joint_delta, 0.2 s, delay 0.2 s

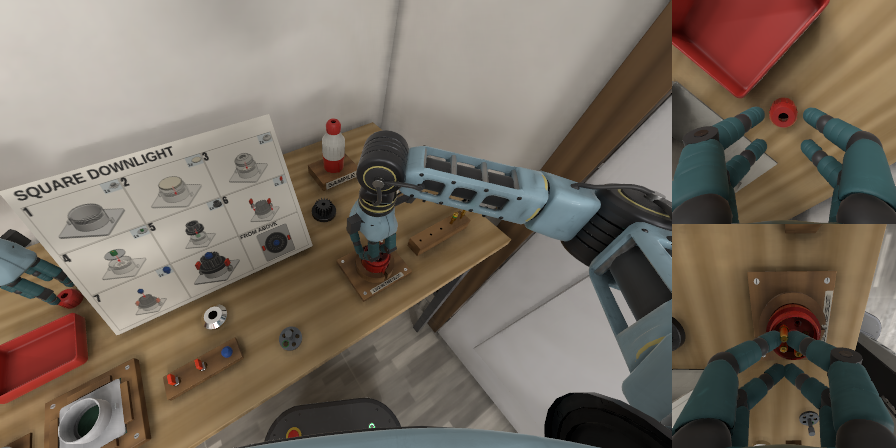R joints 69 37 -77 110 -105 96 45, 423 -104 843, 0 -1 -100, -91 -42 0, 3, tips 19 -9 131, 19 10 131, -19 6 130, -19 -6 130. L joints 68 88 -80 92 -91 78 75, 406 517 824, 0 0 -100, 33 94 0, 35, tips 18 26 131, 19 -26 131, -19 -26 131, -19 26 131. Torso joints 631. Base. Head -6 53. Camera 127 -6 1323, 60 -6 -80, -10 -99 0

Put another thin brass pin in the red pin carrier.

R524530527507535526476516t500492500i500508500m500509500r500491500 L500500500501500500500499t500500500i500501500m500500500r500500500 B500500500
